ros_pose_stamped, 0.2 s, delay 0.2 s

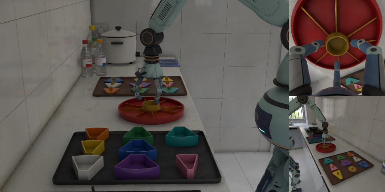R 469 -247 69, 1 -1 -100, 39 -92 1, 80, tips 0 -48 146, 42 24 146, -41 24 146. Base. Camera 502 1127 514, 0 -95 -30, -100 1 -1
pose: {position: {x: 0.4693, y: -0.2471, z: 0.0689}, orientation: {x: 0.980, y: 0.200, z: 0.005, w: 0.004}}
gripper: {position: 0.0802}
thumb: {thumb_x: 0.0000, thumb_y: -0.0482, thumb_z: 0.1460}
index: {index_x: 0.0418, index_y: 0.0236, index_z: 0.1462}
middle: {middle_x: -0.0415, middle_y: 0.0243, middle_z: 0.1462}
base: {forward: 0.0000, left: 0.0000, turn_left: 0.000}

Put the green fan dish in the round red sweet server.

pose: {position: {x: 0.4723, y: -0.2167, z: 0.0794}, orientation: {x: 0.959, y: 0.282, z: 0.004, w: 0.003}}
gripper: {position: 0.0506}
thumb: {thumb_x: 0.0000, thumb_y: -0.0313, thumb_z: 0.1461}
index: {index_x: 0.0271, index_y: 0.0153, index_z: 0.1464}
middle: {middle_x: -0.0277, middle_y: 0.0161, middle_z: 0.1463}
base: {forward: -0.0001, left: -0.0001, turn_left: 0.000}
